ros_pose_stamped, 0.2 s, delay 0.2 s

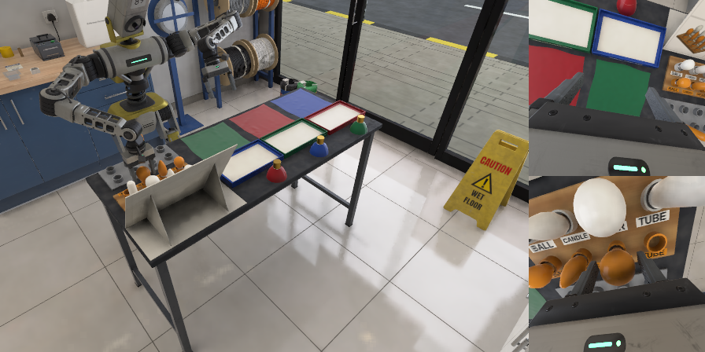R 496 -233 79, -1 0 -100, 1 -100 0, 69. L 418 229 266, 48 0 -88, 1 -100 0, 110. Base. Camera 1624 -572 967, -58 50 -64, 65 76 0
right_pose: {position: {x: 0.4961, y: -0.2332, z: 0.0795}, orientation: {x: 1.000, y: 0.006, z: -0.003, w: 0.001}}
right_gripper: {position: 0.0687}
left_pose: {position: {x: 0.4185, y: 0.2295, z: 0.2655}, orientation: {x: 0.969, y: 0.003, z: 0.249, w: 0.001}}
left_gripper: {position: 0.1100}
base: {forward: 0.0000, left: 0.0000, turn_left: 0.000}

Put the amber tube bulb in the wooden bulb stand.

right_pose: {position: {x: 0.4961, y: -0.2332, z: 0.0995}, orientation: {x: 1.000, y: 0.006, z: -0.003, w: 0.001}}
base: {forward: -0.0002, left: 0.0000, turn_left: 0.000}
